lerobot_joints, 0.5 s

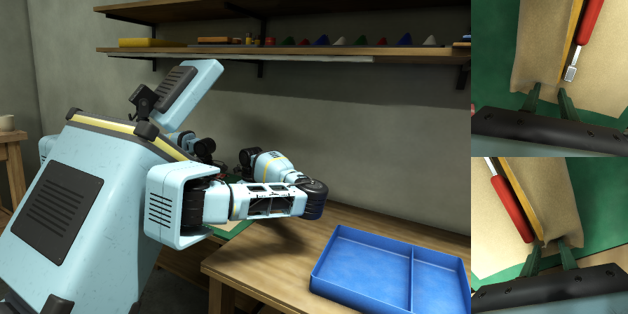R joints 120 42 -80 112 86 -97 -16, 500 -181 16, 5 0 -100, 99 -10 5, 34. L joints 125 19 -87 101 89 -93 -5, 490 32 16, 4 0 -100, -100 -5 -4, 34. Torso joints 270. Base. Camera -428 -712 513, 81 53 -27, 56 -83 5
{"right_j1.pos": 119.8, "right_j2.pos": 42.3, "right_j3.pos": -79.8, "right_j4.pos": 111.6, "right_j5.pos": 85.8, "right_j6.pos": -96.5, "right_j7.pos": -15.7, "right_grip.pos": 31, "left_j1.pos": 125.4, "left_j2.pos": 18.8, "left_j3.pos": -87.1, "left_j4.pos": 101.0, "left_j5.pos": 88.5, "left_j6.pos": -92.8, "left_j7.pos": -4.9, "left_grip.pos": 31, "t1.pos": 270.4, "forward.pos": 0.0, "left.pos": 0.0, "turn_left.pos": 0.0}

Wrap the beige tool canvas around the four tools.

{"right_j1.pos": 119.4, "right_j2.pos": 42.5, "right_j3.pos": -79.9, "right_j4.pos": 112.0, "right_j5.pos": 85.6, "right_j6.pos": -96.4, "right_j7.pos": -15.6, "right_grip.pos": 31, "left_j1.pos": 125.2, "left_j2.pos": 18.9, "left_j3.pos": -87.2, "left_j4.pos": 100.9, "left_j5.pos": 88.3, "left_j6.pos": -92.6, "left_j7.pos": -5.0, "left_grip.pos": 31, "t1.pos": 270.4, "forward.pos": 0.0, "left.pos": 0.0, "turn_left.pos": 0.0}
